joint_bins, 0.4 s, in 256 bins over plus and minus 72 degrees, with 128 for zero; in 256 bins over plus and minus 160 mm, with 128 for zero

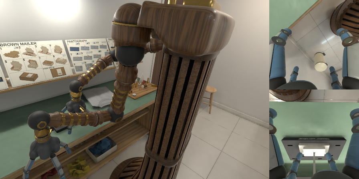R joints -6 70 -108 84 64 -73 63, 519 231 57, 12 -1 -99, 80 59 9, 195, tips 0 -141 158, 140 0 161, 0 83 180, -83 -1 179. L joints -46 21 114 123 -21 -113 12, 306 550 67, 0 0 -100, 0 -100 0, 195, tips 0 110 179, 110 0 179, 0 -110 179, -110 0 179. Torso joints 471. Base. Camera -283 774 791, 47 -76 -45, -82 -56 10

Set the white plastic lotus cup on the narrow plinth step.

132 132 129 143 128 121 137 255 128 128 128 128 128 128 128 128 128 128 128 128 128 128 128 128 128 128 128 255 128 128 128 128 128 128 128 128 128 128 128 128 129 128 128 128
